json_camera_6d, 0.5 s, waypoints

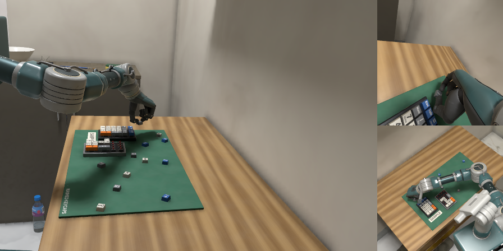R -182 -7 1278, -9 94 32, 66 -19 73, 4, tips 18 33 106, 18 60 108, 7 43 67, -10 40 60, -21 39 54. Base. Camera 463, 9 -94 -32
{"arm": {"position": [-0.182, -0.007, 1.278], "rotation": [-0.748, -0.279, 0.602, 0.658, -0.187, 0.730], "gripper": 0.004, "thumb": [0.018, 0.033, 0.106], "index": [0.018, 0.060, 0.108], "middle": [0.007, 0.043, 0.067], "ring": [-0.010, 0.040, 0.060], "little": [-0.021, 0.039, 0.054]}, "base": [0.000, 0.000, 0.000]}

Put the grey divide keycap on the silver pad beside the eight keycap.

{"arm": {"position": [-0.209, 0.011, 1.211], "rotation": [0.019, -0.322, 0.946, 0.996, 0.094, 0.012], "gripper": 0.000, "thumb": [0.018, 0.036, 0.104], "index": [0.019, 0.055, 0.106], "middle": [0.007, 0.044, 0.064], "ring": [-0.011, 0.042, 0.058], "little": [-0.021, 0.040, 0.053]}, "base": [0.000, 0.000, 0.000]}
